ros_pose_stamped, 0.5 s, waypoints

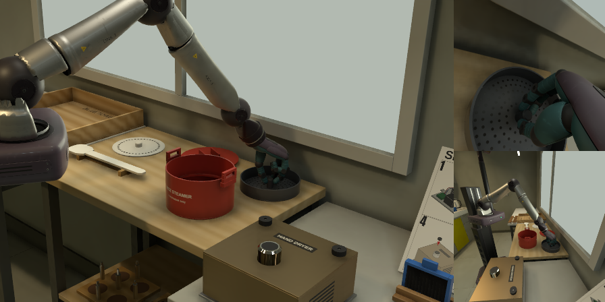R 693 122 29, 0 0 -100, 100 4 0, 11, tips 15 31 124, 24 56 125, 7 58 125, -10 41 65, -21 39 58. Base. Camera 88 -1333 735, 29 88 -37, 95 -30 2
pose: {position: {x: 0.6934, y: 0.1216, z: 0.0294}, orientation: {x: 0.691, y: 0.723, z: -0.001, w: 0.002}}
gripper: {position: 0.0108}
thumb: {thumb_x: 0.0153, thumb_y: 0.0314, thumb_z: 0.1237}
index: {index_x: 0.0241, index_y: 0.0562, index_z: 0.1253}
middle: {middle_x: 0.0066, middle_y: 0.0583, middle_z: 0.1247}
ring: {ring_x: -0.0097, ring_y: 0.0407, ring_z: 0.0645}
little: {little_x: -0.0214, little_y: 0.0393, little_z: 0.0583}
base: {forward: 0.0000, left: 0.0000, turn_left: 0.000}

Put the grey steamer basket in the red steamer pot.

pose: {position: {x: 0.6883, y: 0.1208, z: 0.0924}, orientation: {x: 0.691, y: 0.723, z: 0.000, w: 0.002}}
gripper: {position: 0.0000}
thumb: {thumb_x: 0.0163, thumb_y: 0.0424, thumb_z: 0.1207}
index: {index_x: 0.0230, index_y: 0.0508, index_z: 0.1236}
middle: {middle_x: 0.0056, middle_y: 0.0543, middle_z: 0.1227}
ring: {ring_x: -0.0096, ring_y: 0.0406, ring_z: 0.0589}
little: {little_x: -0.0199, little_y: 0.0390, little_z: 0.0544}
base: {forward: -0.0002, left: 0.0002, turn_left: 0.000}
